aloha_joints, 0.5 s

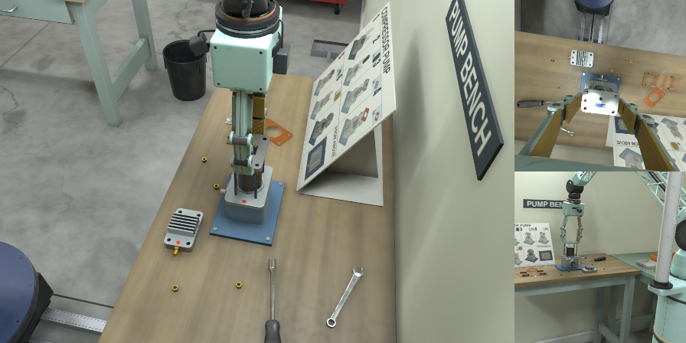R joints -11 47 84 1 48 10, 912 170 193, 2 2 -100, 0 100 2, 89. Torso joints 164. Base. Camera 1027 -374 725, -12 67 -74, 98 20 2
[-0.185, 0.817, 1.465, 0.017, 0.835, 0.176, 0.51, 0.164, 0.000, 0.000, 0.000]

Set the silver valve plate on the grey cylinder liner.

[-0.185, 0.828, 1.472, 0.018, 0.817, 0.175, 0.45, 0.164, 0.000, 0.000, 0.000]
